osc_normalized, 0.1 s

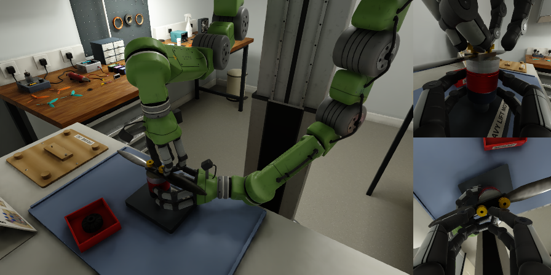R 453 -124 161, -7 2 -100, -34 -94 0, 23, tips 18 -20 147, 18 19 146, -18 19 146, -18 -19 146. L 466 -146 85, 51 -86 0, -86 -51 0, 49, tips 18 32 146, 18 -33 146, -18 -34 146, -18 33 146. Base. Camera 784 212 549, -69 -46 -56, -56 83 0

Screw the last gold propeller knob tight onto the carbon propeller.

[-0.002, -0.011, -0.001, 0.001, 0.001, 0.170, 0.63, 0.000, 0.000, 0.000, 0.000, 0.000, 0.000, 0.000, 0.000, 0.000, 0.000, 0.000, 0.000, 0.000, 0.000, 0.000, 0.000, 0.000, 0.000, 0.45, 0.000, 0.000, 0.000, 0.000, 0.000, 0.000, 0.000, 0.000, 0.000, 0.000, 0.000, 0.000, 0.000, 0.000, 0.000]
